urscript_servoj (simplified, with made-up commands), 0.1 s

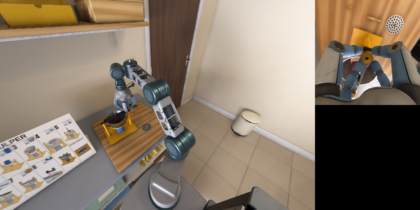R joints 70 -67 33 57 -69 90 -84, 532 -113 208, 0 0 -100, -86 52 0, 34, tips 0 -28 156, 26 0 156, 0 25 157, -26 0 156. Torso joints 580. Base. Camera 1 105 700, 54 -52 -66, -70 -72 0
servoj([1.2247, -1.1618, 0.5709, 0.9953, -1.2010, 1.5719, -1.4604])
rq_move(201)
set_thumb([0.000, -0.028, 0.156])
set_index([0.026, 0.000, 0.156])
set_middle([0.000, 0.025, 0.157])
set_ring([-0.026, 0.000, 0.156])
set_torso([0.580])
set_base([0.000, 0.000, 0.0000])

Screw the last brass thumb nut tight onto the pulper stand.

servoj([1.2258, -1.1635, 0.5719, 0.9937, -1.2001, 1.5720, -1.4573])
rq_move(209)
set_thumb([0.000, -0.026, 0.157])
set_index([0.022, 0.000, 0.156])
set_middle([0.000, 0.022, 0.156])
set_ring([-0.023, 0.000, 0.156])
